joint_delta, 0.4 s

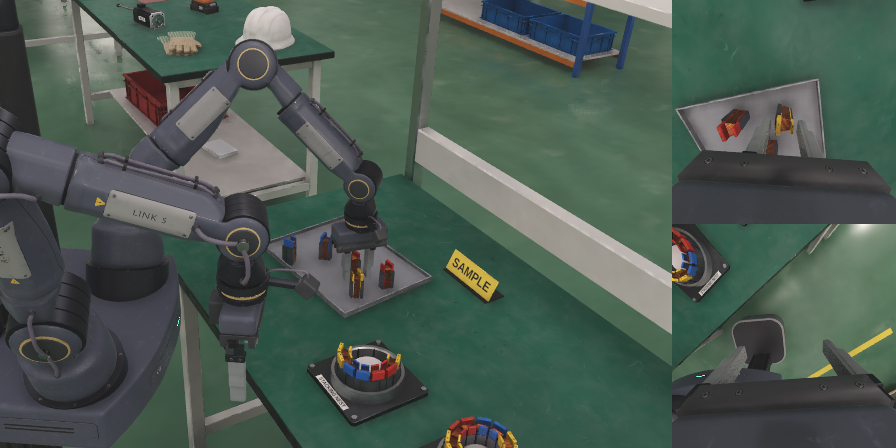R joints -11 2 -8 111 -21 70 11, 361 -261 266, 0 0 -100, 0 -100 0, 110. L joints 10 43 3 90 -31 48 -55, 515 276 64, 0 0 -100, -92 -39 0, 37. Torso joints 529. Base. Camera 501 -1064 980, -2 86 -51, 100 5 4

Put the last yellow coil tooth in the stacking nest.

L500499500500500501500463 B500500500
